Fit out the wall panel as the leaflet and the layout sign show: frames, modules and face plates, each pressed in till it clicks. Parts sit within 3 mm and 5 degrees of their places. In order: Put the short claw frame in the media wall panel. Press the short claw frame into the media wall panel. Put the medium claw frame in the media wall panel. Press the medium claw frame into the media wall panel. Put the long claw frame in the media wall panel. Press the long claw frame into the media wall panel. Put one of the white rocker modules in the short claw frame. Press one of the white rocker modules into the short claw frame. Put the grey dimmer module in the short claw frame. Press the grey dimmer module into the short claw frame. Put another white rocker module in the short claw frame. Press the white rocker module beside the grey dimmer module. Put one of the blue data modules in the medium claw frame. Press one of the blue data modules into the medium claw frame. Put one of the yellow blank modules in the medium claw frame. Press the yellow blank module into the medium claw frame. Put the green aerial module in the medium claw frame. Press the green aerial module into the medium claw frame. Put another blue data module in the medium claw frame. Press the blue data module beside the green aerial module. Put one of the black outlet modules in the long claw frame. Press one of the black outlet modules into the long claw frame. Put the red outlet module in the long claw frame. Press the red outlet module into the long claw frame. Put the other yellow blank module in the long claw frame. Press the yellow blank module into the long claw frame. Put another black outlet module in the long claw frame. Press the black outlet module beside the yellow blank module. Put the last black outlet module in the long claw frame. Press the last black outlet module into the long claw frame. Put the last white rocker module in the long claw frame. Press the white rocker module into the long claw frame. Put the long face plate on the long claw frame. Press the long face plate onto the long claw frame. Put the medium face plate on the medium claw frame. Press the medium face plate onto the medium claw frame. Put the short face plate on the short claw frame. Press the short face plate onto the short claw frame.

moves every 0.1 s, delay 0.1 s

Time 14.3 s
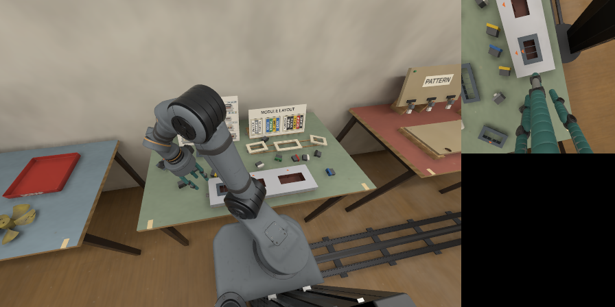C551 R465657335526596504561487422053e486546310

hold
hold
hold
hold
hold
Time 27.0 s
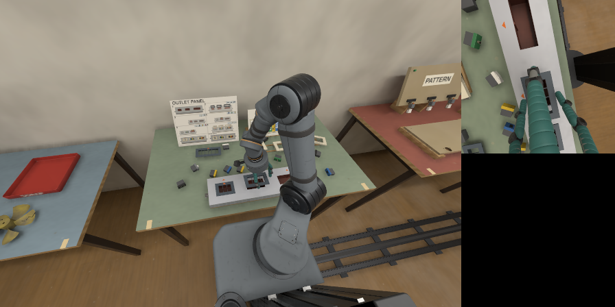C551 R539674347527596502561485423084e534548326

R500515501496500497500e490516514
R500510500e496510507
R500506500
R499503501
R497501502
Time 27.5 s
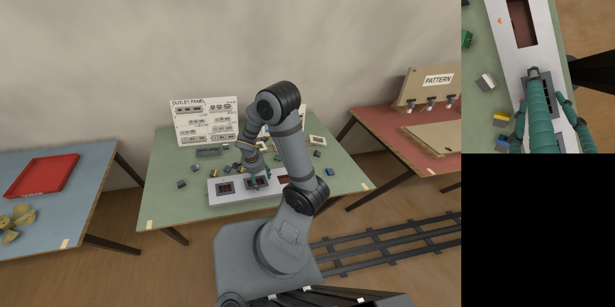C551 R540680347532595495560476424084e530556333

R498501502501500502500
R500502500503500503500
R501503499505500504500
R501504499506500504500
R501503499504500503500
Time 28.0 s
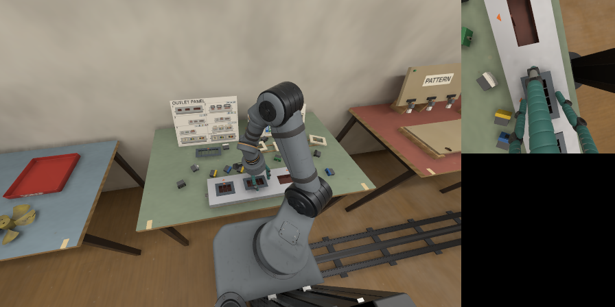C551 R539681347528596500561482423084e531555331

R501502499503500502500e508502491
R501502499
hold
hold
hold
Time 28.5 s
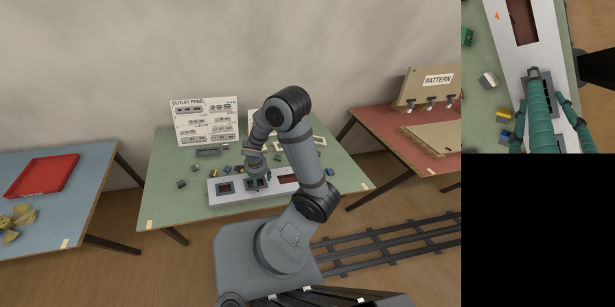C551 R540683347525597505562488422084e534556327

R500499500500500500510
R500499500500500500507
R500500500
hold
R499498500
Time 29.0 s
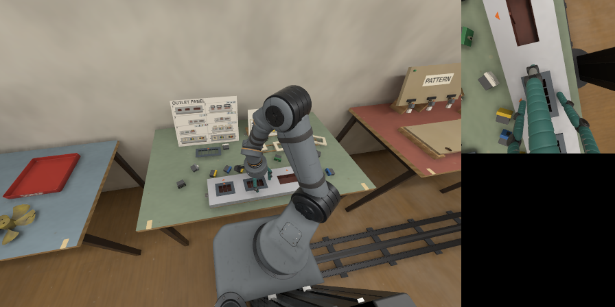C551 R540682347525597505562488422091e534556327

R498495500499500499500
R498494499499500499462
R499497500
hold
hold
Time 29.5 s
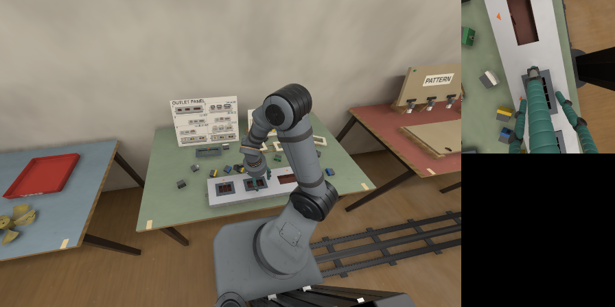C551 R539681346526597504562487422081e534554326

hold
hold
hold
hold
R500503500
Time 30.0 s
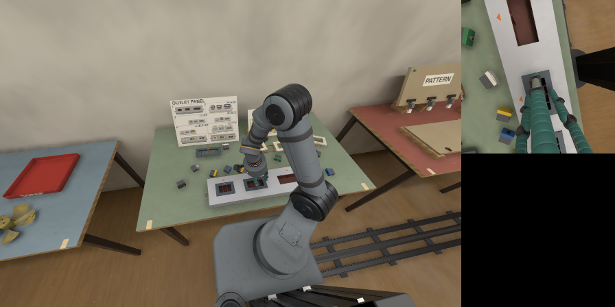C551 R539681346526597504562487422053e534554327

R500507500
R500510500
R500511500
R501513500
hold
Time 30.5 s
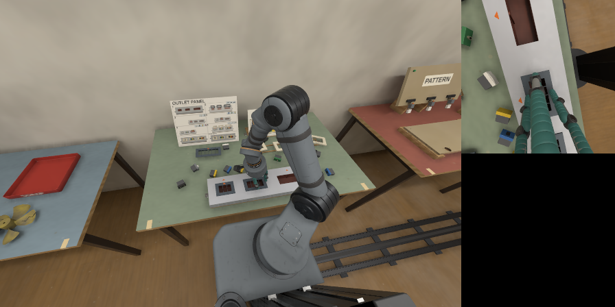C550 R539682347525597504561488422053e533556328

R501512501
hold
hold
R500503501
R501494501
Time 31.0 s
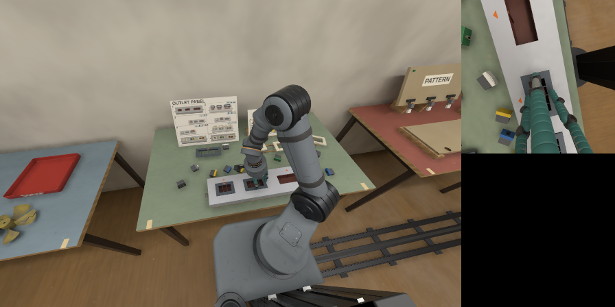C550 R539682347524597504561488422054e534556329

R501482501e507489489
R501473499e513484483
R500475499e513486484
R500481500
R500490501
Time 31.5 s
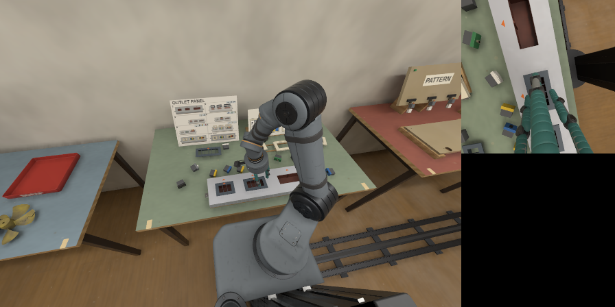C551 R539673346525597504562487422053e539550322

hold
hold
hold
R500500500
R500499500e502501498
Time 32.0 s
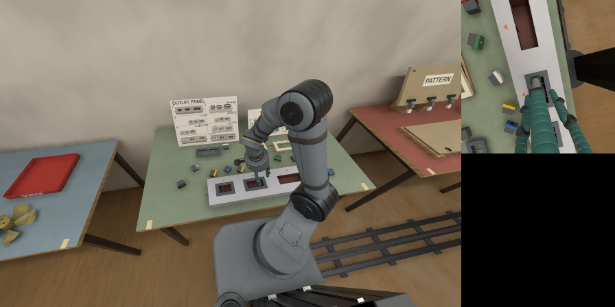C551 R539671346526597504562487422053e540549320

Re504503495
Re506506493
Re508509491
Re508509491
R501501500e507510492
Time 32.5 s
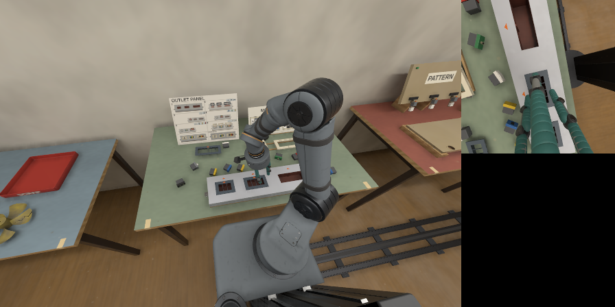C551 R539665346526597504562487422053e543546317

Re505509493
hold
R499500500
hold
hold
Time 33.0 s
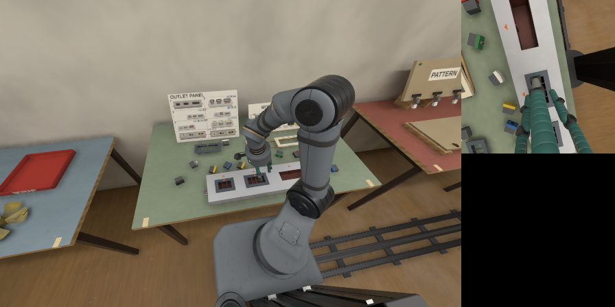C551 R539660347525597504562487422053e545544314

hold
R490500508
R479500517
R468501527500501500500
R460501534500501500540
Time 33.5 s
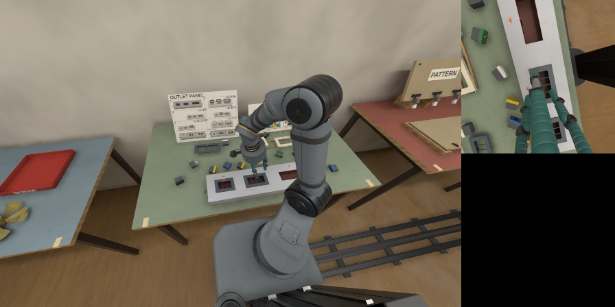C551 R533660352526597504561487422053e541545317

R455500538500501500540
R453500539501501500540
R452501539501501500540
R453500539501501500533
R453500539
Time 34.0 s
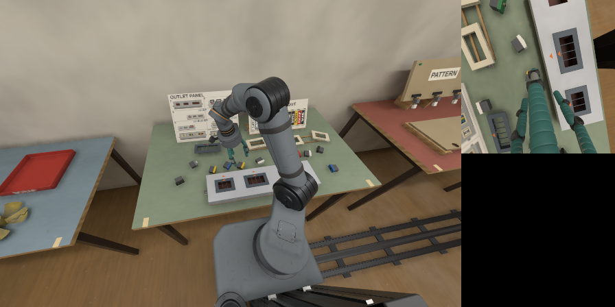C551 R509660373526597502559486421080e523553333

R453500539
R452500540502501500500
R452501540
R453502540
R455502539501500501500
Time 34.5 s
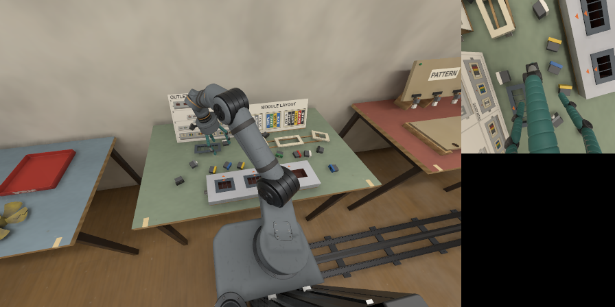C551 R483660394526596502558486420100e501568348

R463509534
R472518529502501500500
R482522522
R493523513
R501519507
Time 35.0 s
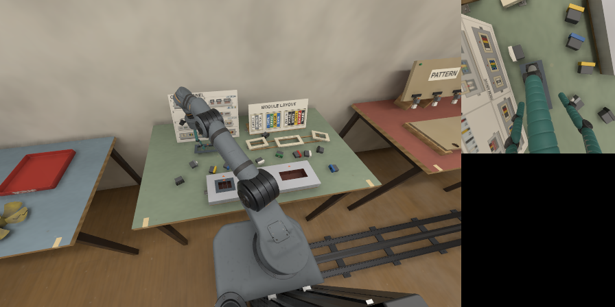C551 R468668409526597502557486419100e482593358

R503510504
hold
hold
hold
hold
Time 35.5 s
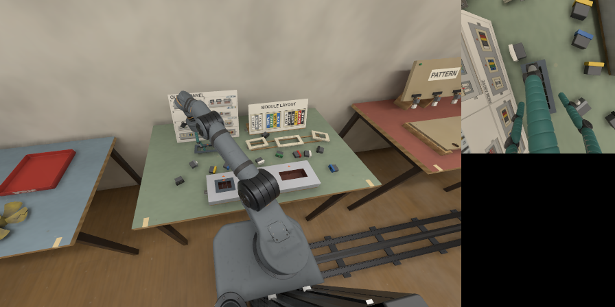C551 R468672410526597503557487419100e482596359

hold
R500499501
hold
hold
hold
R502512500
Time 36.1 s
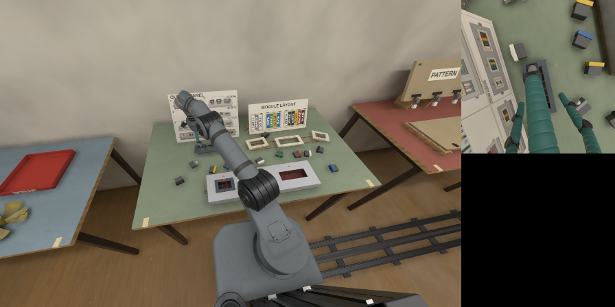C551 R468672410526597503557487419100e482596359

R505523500
R506526500
R505523500
R503513500
hold
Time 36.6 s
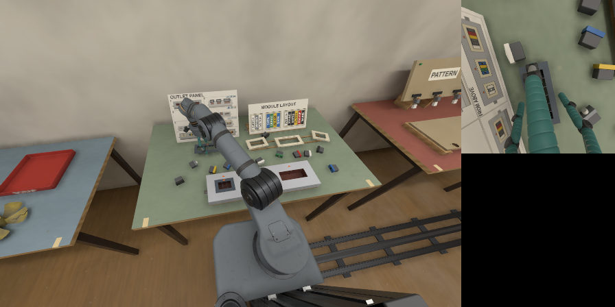C551 R470682410526596503557487419100e483599360

hold
R500500500499501500479
hold
R499500500500500500500
R500500500
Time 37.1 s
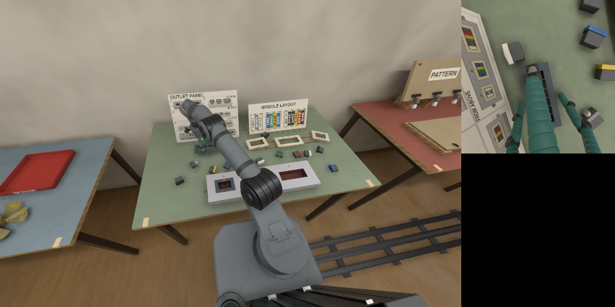C551 R471683410526597502556486418094e484600361

hold
hold
hold
hold
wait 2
R500487500
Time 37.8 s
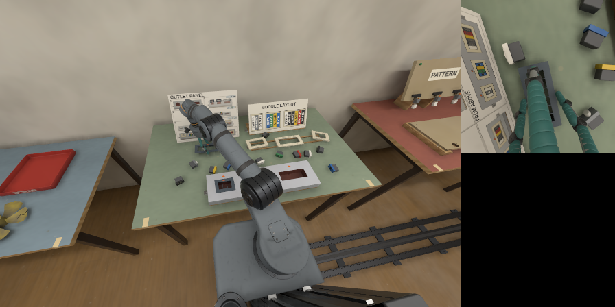C551 R471683410526597502556487419084e484600361

R502473499
R512462494e515468495
R525458489500499500500e527455492
R540464483e539450488
R550475477
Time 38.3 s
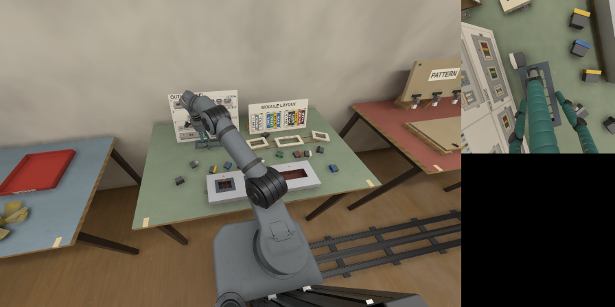C551 R476669408526597503557488419084e490586358

R556487474499500500500
R558495473
R558499474
R557500474498499499500
R556500474
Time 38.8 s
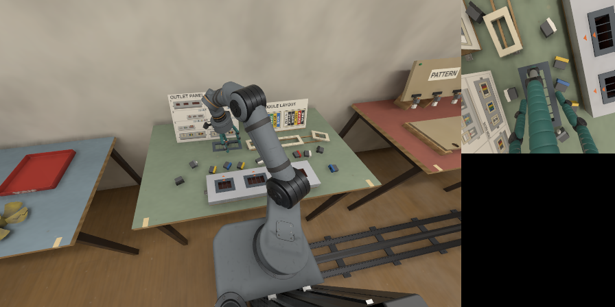C551 R505662394525597504558488419084e516564347

R556500474499499500500
R557499474
R557499474
R556500474499500500500
R556500474499499499500
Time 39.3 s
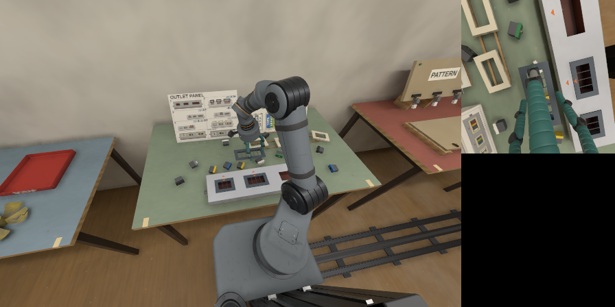C551 R536661380525597504560488421084e538553336

R557500474
R557500474
R557500475500499500500
R556500475
R553500475e532497476
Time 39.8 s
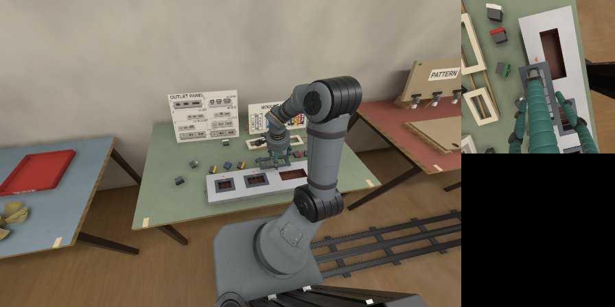C551 R567662365525597505561488422084e558547322

R548500477
R536502483
R523504491
R510503496
R502501499
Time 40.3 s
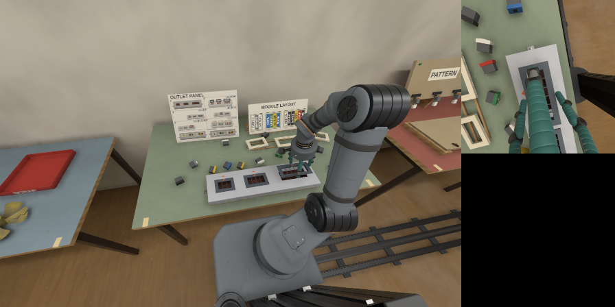C551 R589663355525597505561488422084e570546313

hold
hold
R500504501496499498500
R501509502493500496500
R500512503493500496500
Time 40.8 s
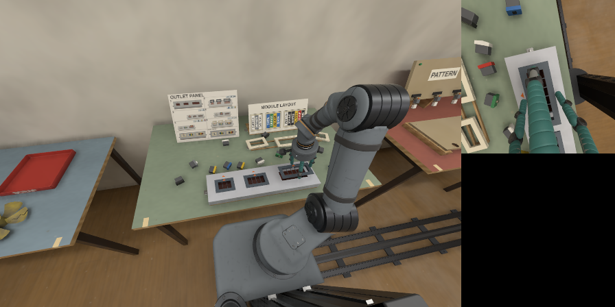C551 R590663354527596502561485422084e570547315

R500512502496500497500
R500509500498500499500
R500506500
R499503501
R497501502
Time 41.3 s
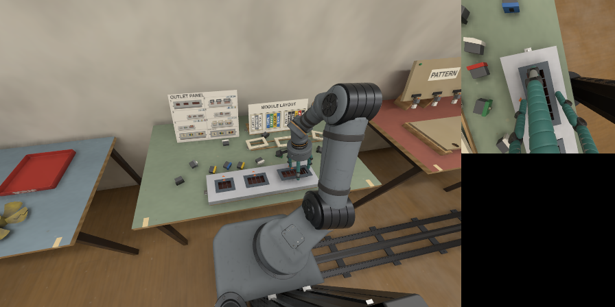C551 R590669355530595495560477424084e568551324

R498501501502500501500
R500502500504500503500
R500503499505500503500
R500504499506500503500
R500503499505500502500
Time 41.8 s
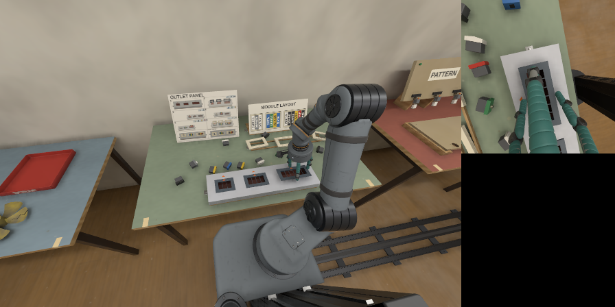C551 R589670355528596500561482423084e569550322

R500502499503500502500
R500501499
hold
hold
hold
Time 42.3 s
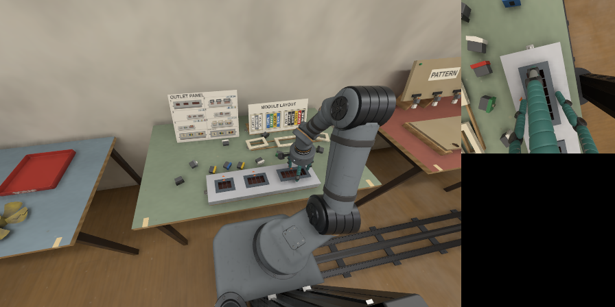C551 R590671355525597505561488422084e571550319

R500500499500500500510
R500500499500500500507
R500500500
hold
hold
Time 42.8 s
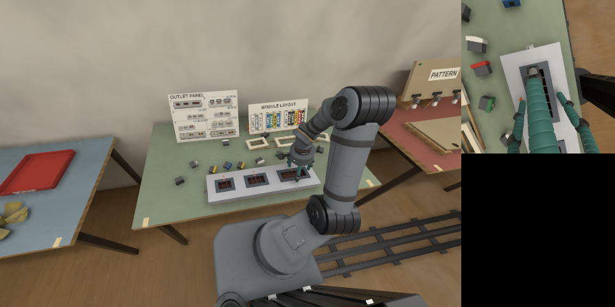C551 R590671355525597505561488422091e571550319

R500499500499500500500
R499497500499500500462
hold
hold
hold
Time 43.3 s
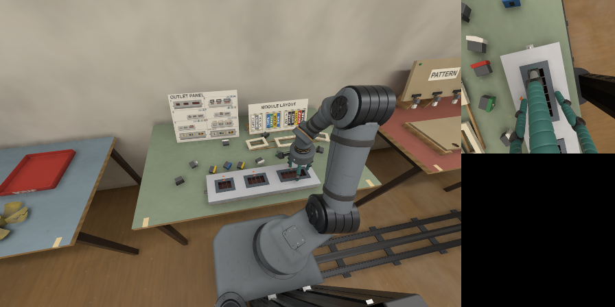C551 R590670355525597504561487422077e571550319

hold
hold
hold
hold
R500501500
R500505500
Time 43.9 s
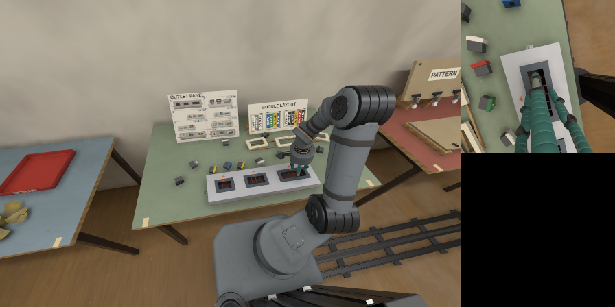C551 R590670355525597504561487422053e571550319

R501509500
R501510500
R501511500
R501512500
hold
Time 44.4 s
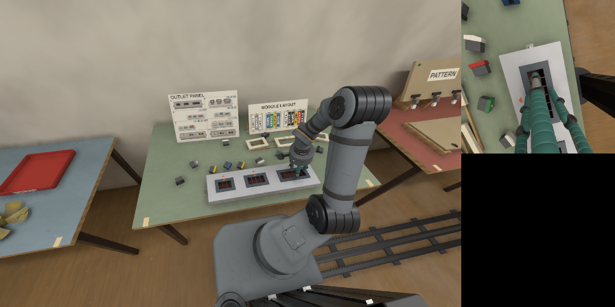C550 R590672356525597504561488422054e571551322

hold
R502499501
R500487502500498499500
R493477506500488500500
R484475510499477501515
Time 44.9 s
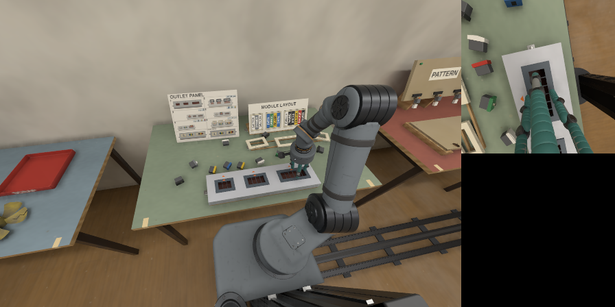C551 R589669355524597505564488424053e571549318

R476483516499469502500
R471494520499466502500
R469499520498464502500
R470500518498463502500
R470501518499462502500
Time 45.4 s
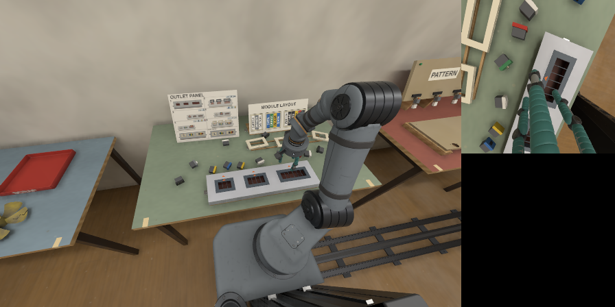C551 R575663365515598515596489475068e567546315

R470501517500462501500
R469500516500462500500
R468500516501463500500
R468502516502464501500
R469505515503464501500
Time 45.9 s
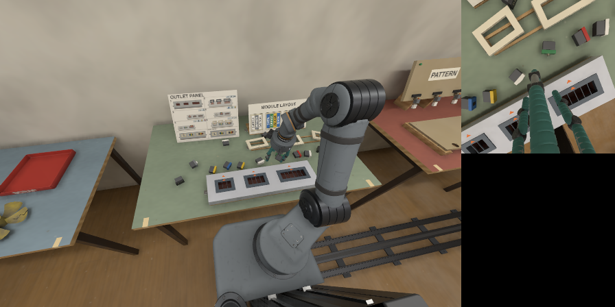C551 R558663374502598521589489544068e563547319

R472510514503467501500
R476515512503471501500
R484518509502479501500
R492516505501487501500
R497510502501494501500
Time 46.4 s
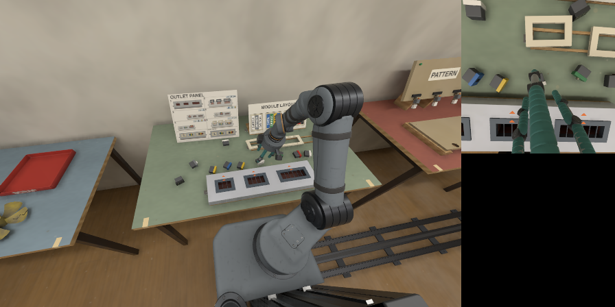C551 R546670381489597522556487582068e561552326

hold
hold
hold
R501511503
R501522505500499500500
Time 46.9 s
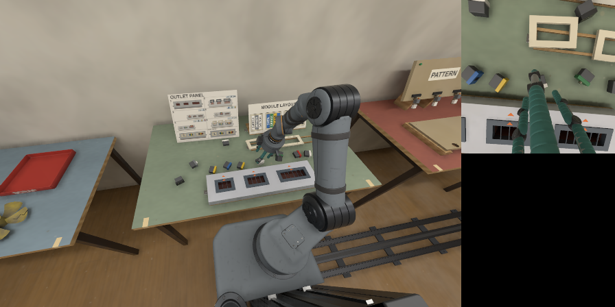C551 R546672381488597523553487584068e561554328

R499525506
R498521505
R499512503
R500504501
hold
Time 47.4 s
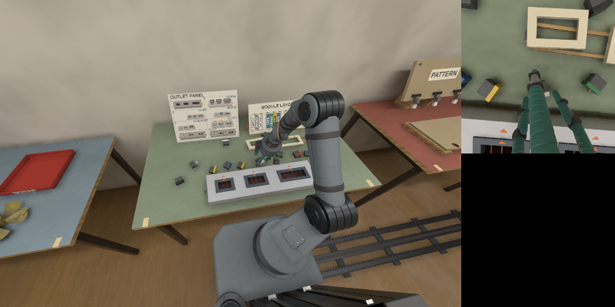C551 R545682384488597523553487584068e560562335

R500500500500500500482
hold
hold
hold
hold
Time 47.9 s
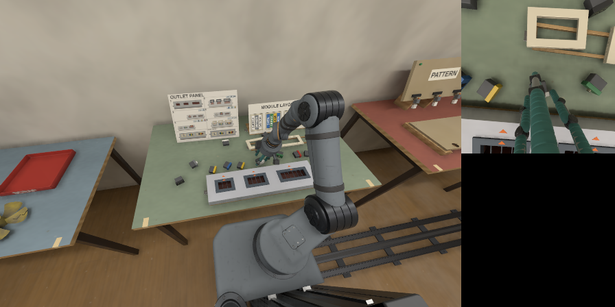C551 R545682384488597523553487584053e560562335

hold
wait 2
R500487500500502500500
R499474499500505500500
R493466495499511500500e493475484
R485463491498517499500e486475479
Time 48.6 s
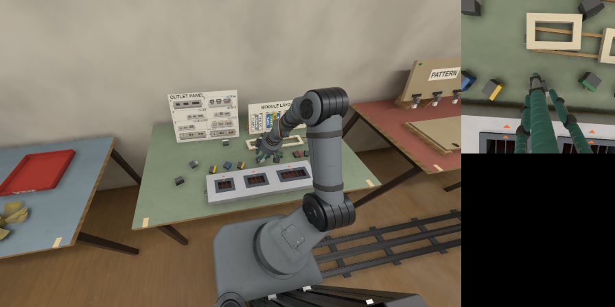C551 R545677383488597523556487582052e560557332

R475468485497523499500
R468477480497526499500
R465487478498528499500
R464493477498529499500
R464497476498529500500
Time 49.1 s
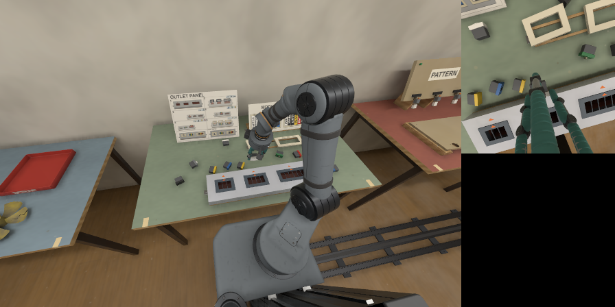C551 R531662375499598522584489552052e549546322

R465499476498530500500
R465501475499531500500
R464501475500530501500
R464500474500530501500
R464500474501530500500
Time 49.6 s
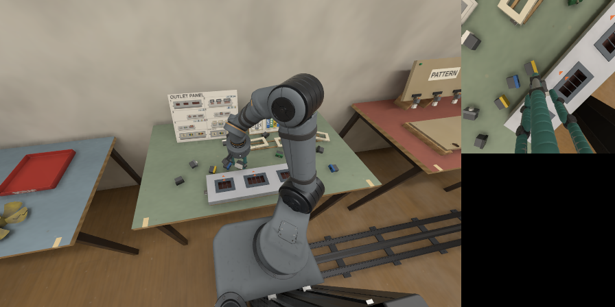C551 R511661362510598518599490499052e533546320

R463500473501530499500
R462500473501529499500
R461500472501528499500
R461500472501526499500
R461503473501523498500e464513497
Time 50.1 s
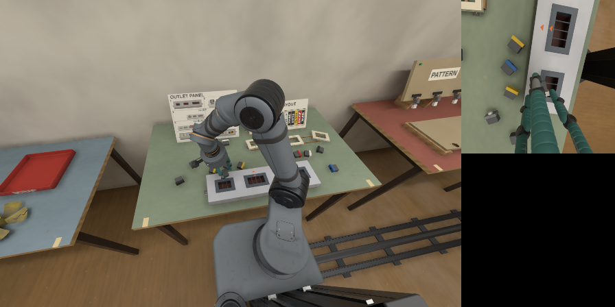C551 R490661347520597511584489447052e514549319

R464507475500521498500e467514498
R476513483500515499500
R489517493500508500500
R497512498500503501500
hold
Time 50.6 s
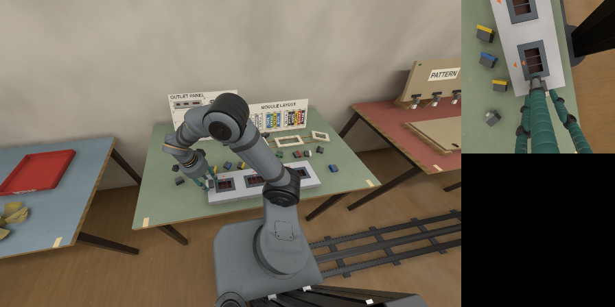C551 R475666336526596504562486422052e498556319

R500500500
hold
R500501501
R502507500
R504512499
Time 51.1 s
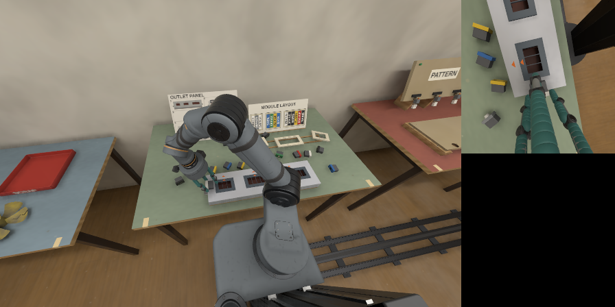C551 R475667336526597504561487422052e497557319

R506509500
R508503501
R509497501500500499500
R511492502500501497500
R514491502500501496500
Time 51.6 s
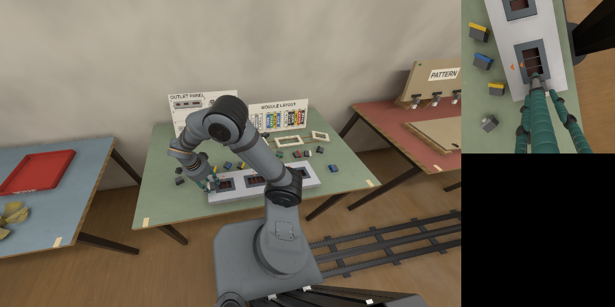C551 R477670336525597504562488422053e499557319

R515493502501500496500
R517495503501500495500
R518498503500500495500
R517502503500500495500
R515504502501500495500
